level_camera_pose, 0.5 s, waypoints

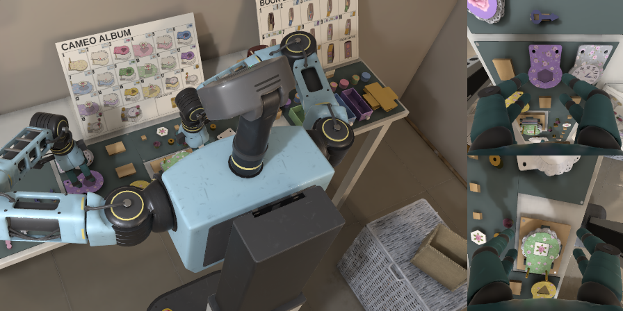R 24 1130 835, 9 99 7, 62 0 -79, 94, tips 19 -55 132, 19 55 132, -19 55 131, -19 -55 132. L -284 1135 741, 19 98 9, -46 0 89, 48, tips 19 32 131, 19 -32 131, -19 -32 131, -19 32 131. Base. Camera 1204, 10 80 59, 99 -12 0
R506783459509599507562500421094t500500500i500500500m500500500r500500500 L429784435519598509454500589048t500500500i500500500m500500500r500500500 B500500500

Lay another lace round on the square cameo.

R519783464500600507600500503054t500521500i500479500m500478500r500520500 L429784435519598509454500589049m500500499
